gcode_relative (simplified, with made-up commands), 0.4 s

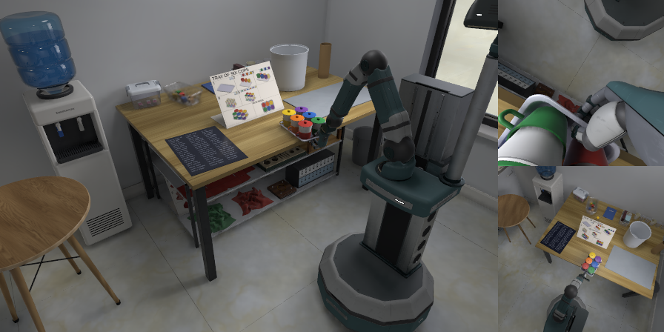R -11 -515 755, -18 -93 -33, 15 30 -94, 3, tips 17 43 119, 20 58 122, 4 65 123. Base. Camera 1178 611 1678, -47 -68 -56, -81 58 -4

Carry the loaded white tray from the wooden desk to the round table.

G91 G1 X-1.1 Y-5.5 Z-2.6 A-3.9 B0.4 C-0.1 S28.0
M100 (thumb) -1.3 -9.9 3.0
M100 (index) 0.5 6.5 1.8
M100 (middle) 0.0 1.5 1.4
